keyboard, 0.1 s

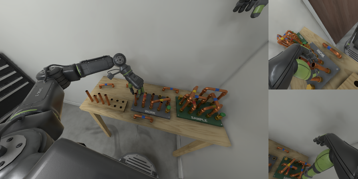R 341 37 362, 0 100 -1, 36 0 93, 96, tips 15 -12 123, 21 106 124, 4 106 125, -13 107 122, -28 104 102. L 10 433 358, 3 100 -2, -87 4 50, 19, tips 15 -29 125, 25 -61 126, 7 -63 125, -10 -43 56, -22 -41 51. Base. Camera 559, 0 74 68, 100 0 0

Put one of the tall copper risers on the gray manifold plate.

L> a6 r9 s1 e1 z14 thumb 0 -1 0 index 0 1 0 ring -1 -3 2 little 0 1 0
